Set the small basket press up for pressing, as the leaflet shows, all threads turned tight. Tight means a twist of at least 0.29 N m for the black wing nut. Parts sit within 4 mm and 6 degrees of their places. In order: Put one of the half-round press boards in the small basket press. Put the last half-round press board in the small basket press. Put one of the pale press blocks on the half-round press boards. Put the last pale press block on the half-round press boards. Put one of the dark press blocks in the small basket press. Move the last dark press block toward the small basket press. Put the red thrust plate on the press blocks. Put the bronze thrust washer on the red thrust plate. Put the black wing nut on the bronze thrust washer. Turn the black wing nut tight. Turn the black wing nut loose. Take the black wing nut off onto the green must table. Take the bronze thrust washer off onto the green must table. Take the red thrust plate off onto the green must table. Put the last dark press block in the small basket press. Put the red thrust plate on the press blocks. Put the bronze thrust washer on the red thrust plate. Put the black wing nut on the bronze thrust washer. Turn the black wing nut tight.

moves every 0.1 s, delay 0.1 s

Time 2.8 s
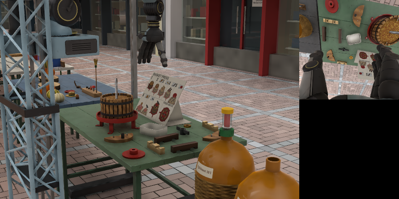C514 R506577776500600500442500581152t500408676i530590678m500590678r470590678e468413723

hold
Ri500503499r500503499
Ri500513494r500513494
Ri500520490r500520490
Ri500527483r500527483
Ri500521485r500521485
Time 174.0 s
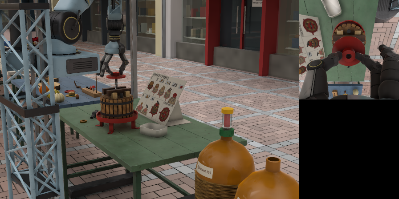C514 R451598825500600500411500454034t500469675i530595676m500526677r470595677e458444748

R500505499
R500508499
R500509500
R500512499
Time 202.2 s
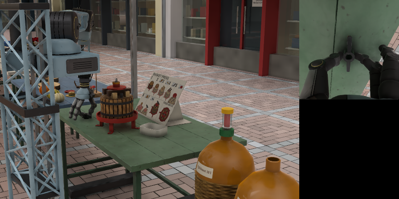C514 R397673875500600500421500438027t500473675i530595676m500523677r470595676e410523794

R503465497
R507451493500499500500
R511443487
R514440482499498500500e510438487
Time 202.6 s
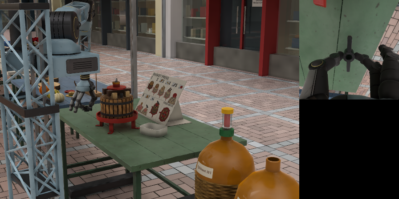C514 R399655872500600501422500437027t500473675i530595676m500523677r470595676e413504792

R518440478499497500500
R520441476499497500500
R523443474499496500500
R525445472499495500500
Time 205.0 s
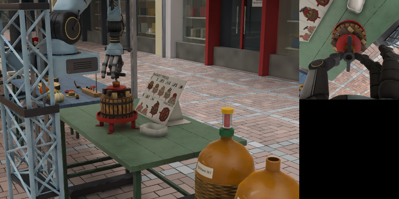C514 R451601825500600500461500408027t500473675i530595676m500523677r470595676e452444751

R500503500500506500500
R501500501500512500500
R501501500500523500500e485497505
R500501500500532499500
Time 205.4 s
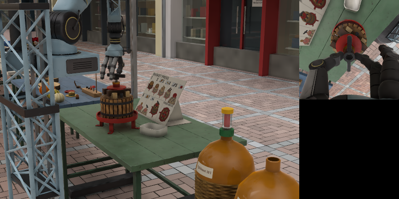C514 R451601825499600499449499414027t500474675i530595676m500524677r470595676e451444752

R500500500500537499500
R500500500500536500500
R500500500500528500500
R500500500500519499500
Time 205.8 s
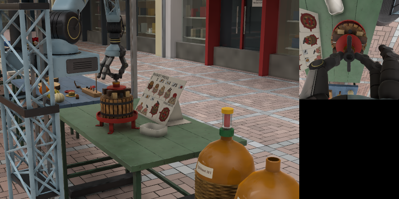C514 R451601825499600500413499451027t500474675i530595676m500524677r470595676e443442754

R500500500500510500500
R500500500500503500500
hold
hold
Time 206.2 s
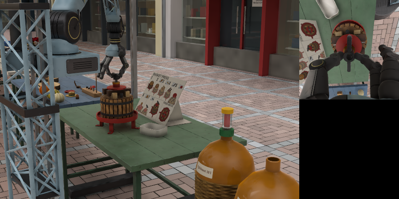C514 R451601825500600500407500463027t500474675i530595676m500524677r470595676e441442755

R500501500t500514496i500499500m500469487
Rt500498505m500494501r500499501
Rt500468509i500497501m500521507r500497502
Rt500449505m500549505r500496502
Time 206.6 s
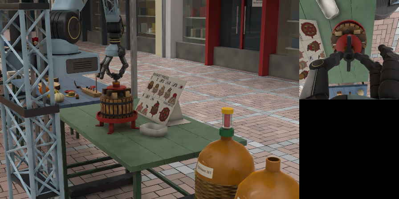C514 R451601825500600500407500462037t500466680i530593677m500527680r470594677e440442755

Rt500444497i500497501m500553501
Rt500459492i500498501m500537496
Rt500479494m500522495
Rt500489496m500515496
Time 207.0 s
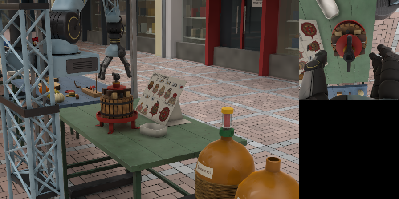C514 R451602825500600500407500462144t500413678i530591678m500580681r470591678e441442755

Rt500494498
R495500493t500497498i500499500r500499500
R486500481t500499499
R477499470
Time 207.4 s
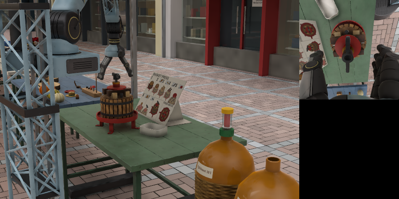C514 R448602821500600500407500462152t500408676i530590678m500590678r470590678e439440754

R473498462
R468500463e479483488
R461500470e474487492
R456500486e473493499
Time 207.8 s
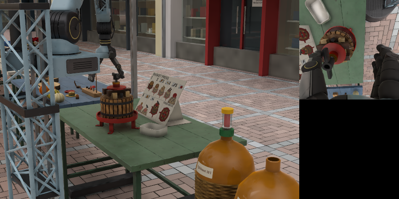C514 R434602807500600500407500462152t500406675i530590678m500590678r470590678e430433749

R455501505t500502501e473500507
R464501525
R479501540
R500501544
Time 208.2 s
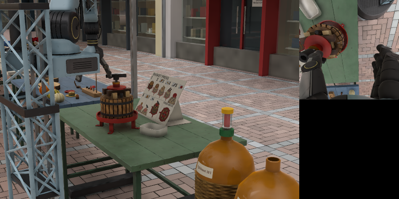C514 R419602815500600500407500463152t500408676i530590678m500590678r470590678e421436754

R521501540t500501501
R537501525
R546501505t500499500e525505499
R542500484t500498499
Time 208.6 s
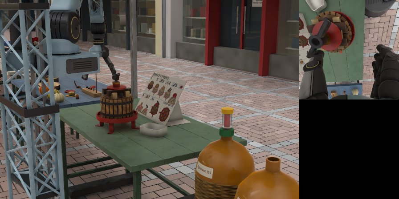C514 R430603827500600499407499462152t500410677i530590678m500590678r470590678e427441758

R530500466
R511500457t500497499
R489500455t500498499
R470500467
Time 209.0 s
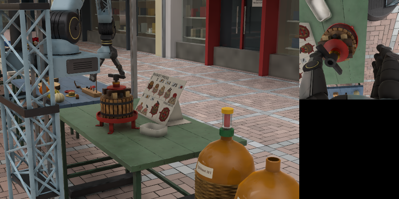C514 R438603810500600500407500462152t500406676i530590678m500590678r470590678e433436750

R457500484
R456501505e471500507
R463501525t500502500e475508514
R480501539e487514518
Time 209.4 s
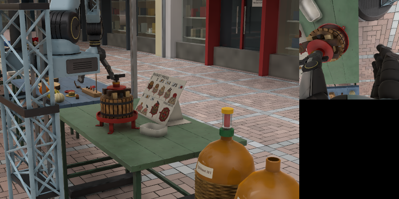C514 R421603810500600500407500463152t500407675i530590678m500590678r470590678e422435752

R500501545t500502500
R520501539t500501500
R537501525
R544500504t500498500
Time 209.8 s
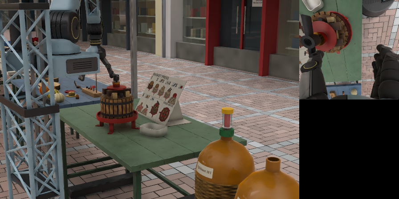C514 R427604826500600499407500462152t500410676i530590678m500590678r470590678e427442759

R543500484
R530500467t500497500
R511500456e505483482
R490500457t500499500e491482484
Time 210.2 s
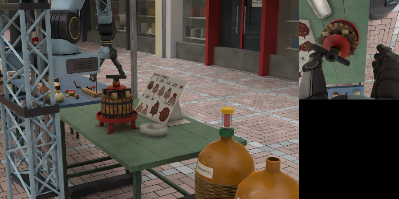C514 R440604815500600500408500462152t500406676i530590678m500590678r470590678e435438753

R470500466e480486490
R459501484t500502500e473492498
R455501505e471500506
R463501525t500503501e478508513
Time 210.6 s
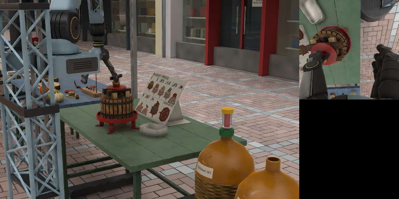C514 R425604807500600500407500462152t500407675i530590678m500590678r470590678e424434751

R479501540e488514518
R500501544
R521501539
R537501524
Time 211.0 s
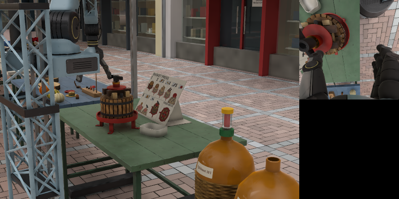C514 R423604824500600499407500463152t500410677i530590678m500590678r470590678e424441759

R546500505
R542500484t500498499
R530500466
R511500457t500497499e504484482
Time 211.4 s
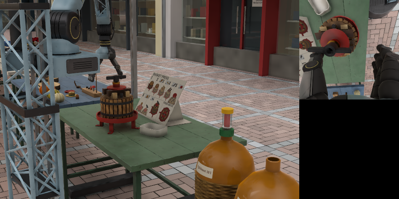C514 R439605820500600500407499462152t500409676i530590678m500590678r470590678e435441755

R489500456t500498499e490482484
R470500467e480486491
R458500483e472492498
R457501505e471500506
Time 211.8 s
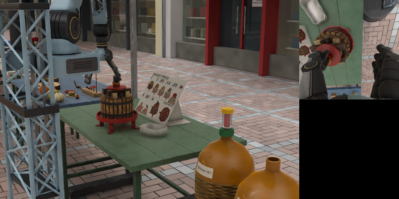C514 R429605806500600500407500462152t500406675i530590678m500590678r470590678e427435751

R462501525t500502501
R479501539t500502501
R500501545t500502501
R521501539t500502501
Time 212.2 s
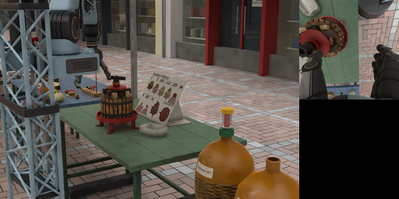C514 R420605820500600499407500463152t500408676i530590678m500590678r470590678e422440758

R538501525
R544500505
R543500483t500498499e524496491
R531500469e516489486
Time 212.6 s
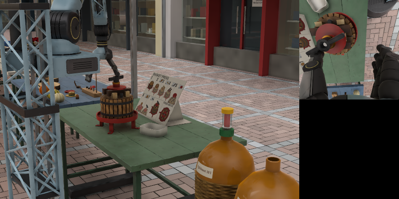C514 R437606824500600499407499462152t500410677i530590678m500590678r470590678e432443758

R515500464t500497499e508487485
R502500467t500498499e500488487
R494500475e495490491
R491500482e494494495
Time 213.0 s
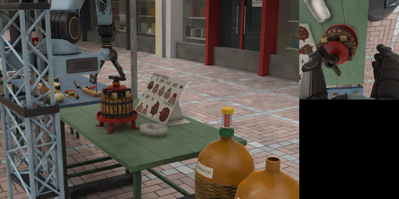C514 R440606811500600500408500462152t500405674i530590678m500590678r470590678e434438752

R491500488e495496497
R493501491t500505503e496498499
Rt500508504e497499500
Rt500511505
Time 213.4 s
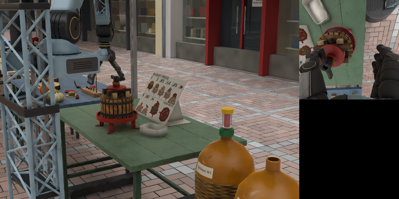C514 R438606808500600500408500461152t500399672i530590678m500590678r470590678e432436751

Rt500514506
Rt500515507
R500500500t500515507
R505499506t500516507
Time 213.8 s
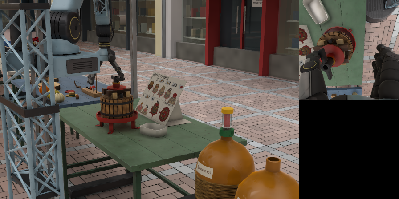C514 R438606808500600500408500461152t500402673i530590678m500590678r470590678e432436751

R508494509t500516506
R508486509
R506473506
R504460502t500496499
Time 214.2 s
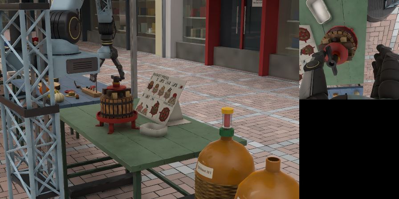C514 R442599811500600500407500462149t500418679i530590678m500590678r470590678e434434748

R503453500t500491497
R502453499t500491497e493477471
R502461500e492481476
R501472500e495488483
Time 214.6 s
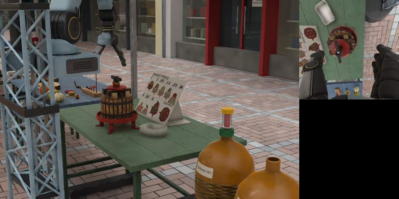C514 R443580811500600500407500462152t500410677i530590678m500590678r470590678e432424736

R501484500t500498499e498493491
R501493500e499497497
hold
hold
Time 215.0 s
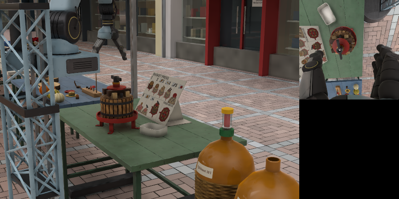C514 R443576811500600500407500462152t500408676i530590678m500590678r470590678e432423734

hold
hold
hold
R500501500
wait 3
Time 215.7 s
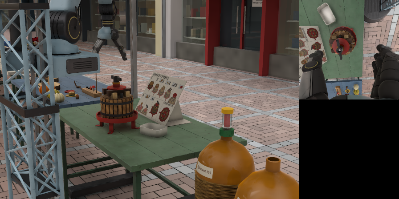C514 R443576811500600500407500462152t500408676i530590678m500590678r470590678e432423734

hold
hold
hold
hold
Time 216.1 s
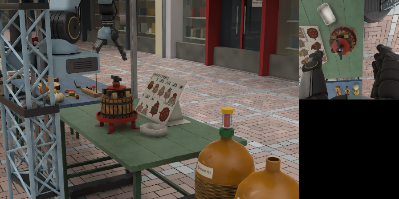C514 R443576811500600500407500462152t500408676i530590678m500590678r470590678e432423734

hold
hold
hold
hold
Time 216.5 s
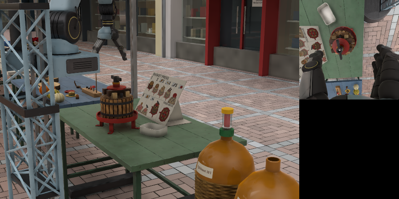C514 R443576811500600500407500462152t500408676i530590678m500590678r470590678e432423734

done
